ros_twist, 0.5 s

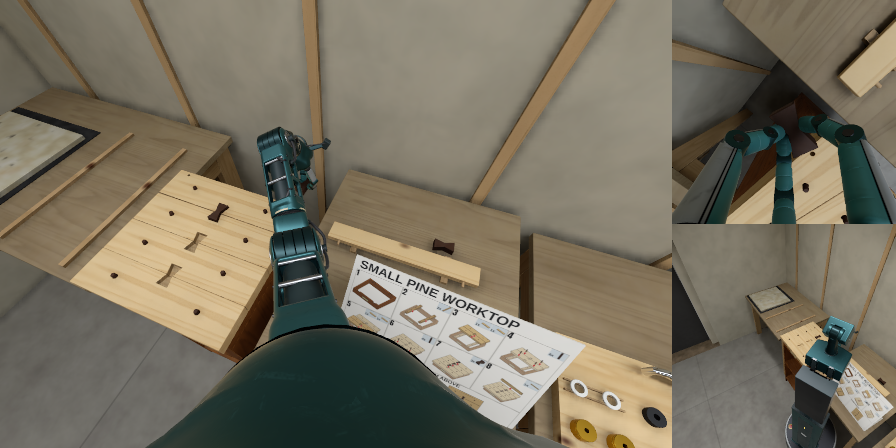R 713 64 150, 14 -9 -99, -96 23 -16, 11, tips 0 -7 152, 24 14 153, -6 3 152. Base. Camera 102 -4 776, 58 -3 -82, -6 -100 0

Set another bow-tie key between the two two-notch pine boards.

twist: {linear: {x: -0.094, y: 0.213, z: 0.038}, angular: {x: 0.13, y: -0.05, z: 0.14}}
gripper: {position: 0.000}
thumb: {thumb_x: 0.000, thumb_y: 0.000, thumb_z: 0.000}
index: {index_x: 0.000, index_y: 0.000, index_z: 0.000}
middle: {middle_x: 0.000, middle_y: 0.000, middle_z: 0.000}
cmd_vel: {linear: {x: 0.000, y: 0.000}, angular: {z: 0.000}}
